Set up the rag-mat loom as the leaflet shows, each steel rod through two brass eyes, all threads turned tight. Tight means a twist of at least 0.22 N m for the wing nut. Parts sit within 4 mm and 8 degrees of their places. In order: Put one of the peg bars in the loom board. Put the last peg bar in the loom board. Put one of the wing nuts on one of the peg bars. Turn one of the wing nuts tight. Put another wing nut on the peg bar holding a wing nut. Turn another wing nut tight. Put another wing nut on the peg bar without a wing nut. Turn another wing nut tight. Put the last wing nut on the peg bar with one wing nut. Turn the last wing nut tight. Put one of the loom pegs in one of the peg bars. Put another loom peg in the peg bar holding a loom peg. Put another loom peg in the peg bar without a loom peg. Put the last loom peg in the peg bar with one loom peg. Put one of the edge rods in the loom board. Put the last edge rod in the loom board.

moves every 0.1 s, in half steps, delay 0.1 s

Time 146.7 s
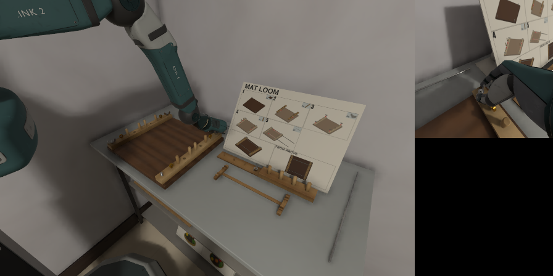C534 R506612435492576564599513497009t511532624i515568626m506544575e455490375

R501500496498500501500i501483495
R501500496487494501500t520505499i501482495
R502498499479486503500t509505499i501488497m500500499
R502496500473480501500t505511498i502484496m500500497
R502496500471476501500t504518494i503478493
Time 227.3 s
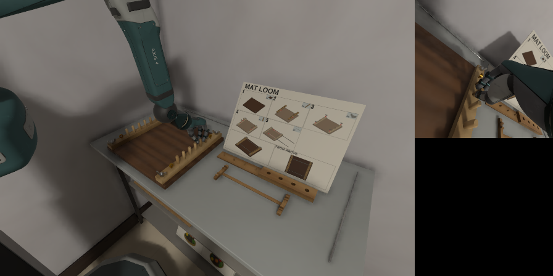C534 R488608413510599510572486568006t516535624i524553625m506558625e451474373

Rt500499500i500504500
Ri500505500
hold
Ri499503500m501500500
hold
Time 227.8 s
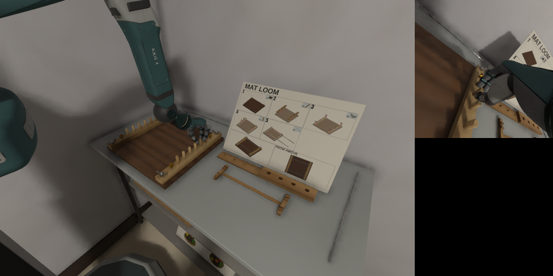C534 R488608413510599510572486567012t516533624i524560625m506560625e451474373

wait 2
R500488500
R500476500
R500470500
R500474498
R500484500
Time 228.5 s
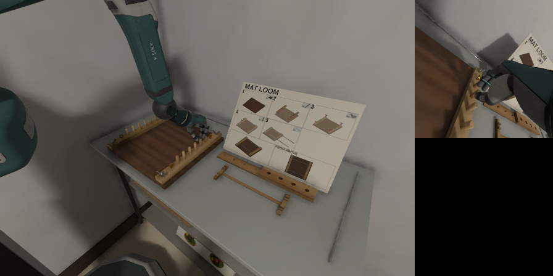C534 R488604413510599510572486567012t516533624i524561625m507560625e450470372

R500494500
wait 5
R500500498
hold
hold
hold
Rt499498501i500502501
Rt499489502i500513503m499493494
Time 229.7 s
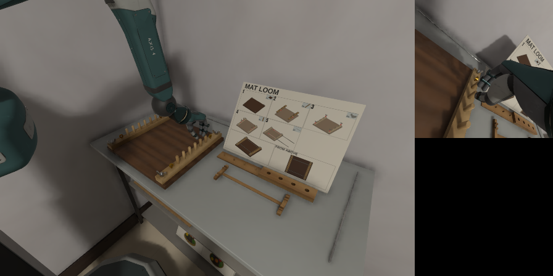C534 R488602413510599510572486567012t516533624i524561625m507560625e450469371

Rt499473503i498529503m498482476
Rt500462500i495537499m499485461
Rt501465496i496531495m500493461
Ri494517495m501499476
Rm501499490
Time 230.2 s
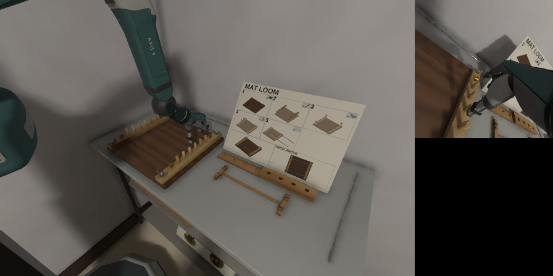C534 R488602413510599510572486567063t515494625i519600626m505544583e450469371

Ri497505498m501500494
hold
hold
R500480500t499504501i499499500
R500458500
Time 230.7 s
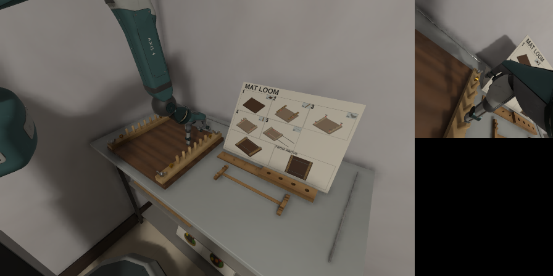C534 R488602413510599510572486567071t515488623i516603625m506544574e450469371

R500450500t500504501
R498456500t500502501
R500474500
hold
hold
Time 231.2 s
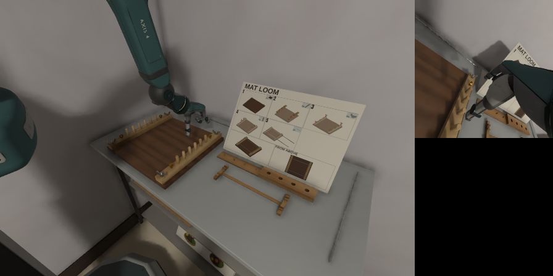C534 R488592413510599510572486567064t515492624i515598626m506544574e446460368

hold
B500500495
B500500482
B500500468
R502500499 B500500464
B500500475
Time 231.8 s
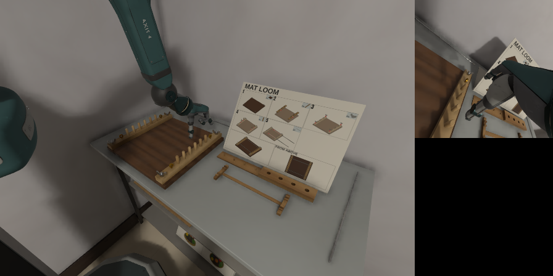C534 R493593408511599509575486564064t515492624i515598626m506544574e449460365

B504500486
R498498501 B517500482
B531499468
R508504502 B539499458
B535499462
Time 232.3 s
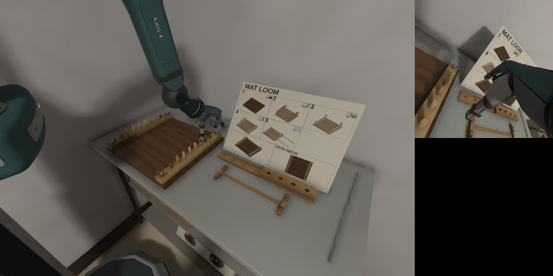C534 R506592401512599508581485557064t515492624i515598626m506544574e459460363

B522499476
hold
R494496499
hold
hold
